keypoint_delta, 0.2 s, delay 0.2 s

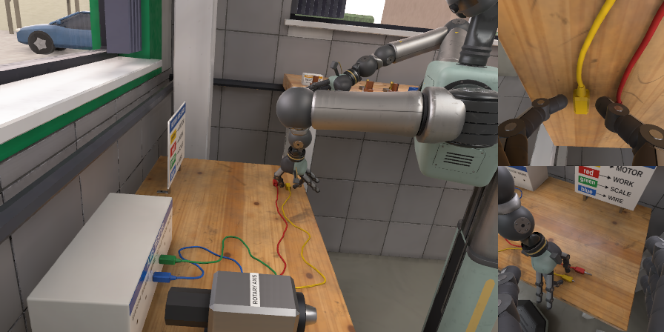R 265 236 1282, -75 58 -31, -45 -11 89, 126, tips 0 -75 145, 23 74 147, 0 74 147, -23 74 147. L 197 531 1200, 1 91 42, -100 -1 4, 29, tips 0 25 145, 23 -102 129, 0 -22 146, -23 -103 129. Base. Camera 555, 3 37 93, 100 -9 0

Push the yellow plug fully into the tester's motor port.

R500500500500500500500500499 L501507502504499501495499502t500498500i500501500m500500500r500500500 B500500500
